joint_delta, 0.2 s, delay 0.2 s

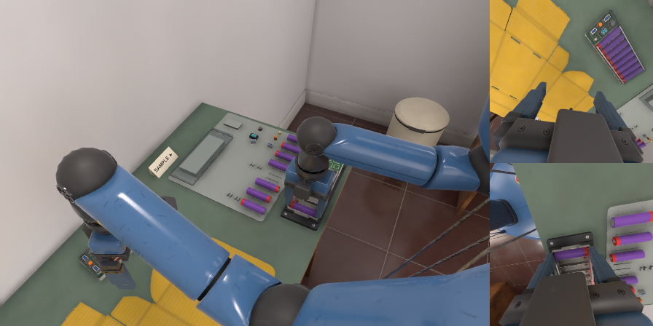R joints -8 -18 120 0 -101 -74, 317 -183 39, 0 0 -100, 99 -13 0, 67. L joints -12 27 86 0 -112 32, 571 110 148, 0 0 -100, 33 -94 0, 94. Torso joints 689. Camera 261 310 717, 26 -62 -74, -93 -35 -3

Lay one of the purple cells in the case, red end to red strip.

R500500506500495500511
